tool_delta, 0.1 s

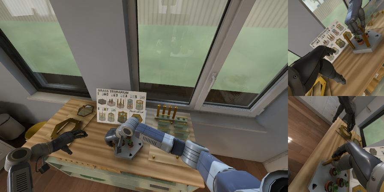R -182 647 298, -3 100 -1, -98 -2 20, 5, tips 15 35 124, 24 56 126, 6 54 125, -10 43 56, -22 42 51. L -389 628 294, 19 94 28, -54 34 -77, 96, tips 15 12 123, 21 -106 124, 4 -106 125, -13 -107 122, -28 -104 102. Base. Camera 802, 0 65 76, 100 0 0

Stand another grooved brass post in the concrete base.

R500500500500500500495t500505499i499496499m500499500r500500500l501500500 L500500500500500500500
